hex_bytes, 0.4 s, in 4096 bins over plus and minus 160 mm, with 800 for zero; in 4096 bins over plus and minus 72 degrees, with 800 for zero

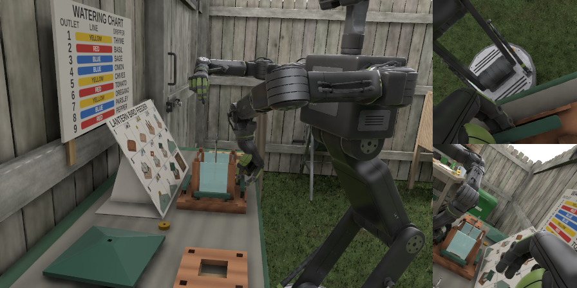R -45 178 1342, 6 88 -47, -12 -47 -88, 26, tips 15 26 124, 24 67 125, 6 67 125, -10 40 66, -21 39 60. L 95 392 992, -44 88 -18, -88 -46 -11, 0, tips 14 -38 124, 24 -55 125, 6 -53 124, -10 -43 56, -22 -42 51. Base. Camera 1271, 1 26 97, 100 -4 0

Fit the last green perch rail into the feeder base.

800800800800800800BAA8008008008008008008008008008008008008008008007F87EA82D800800800FFF7E584680F8137B4816800800800800800800800800800800800800
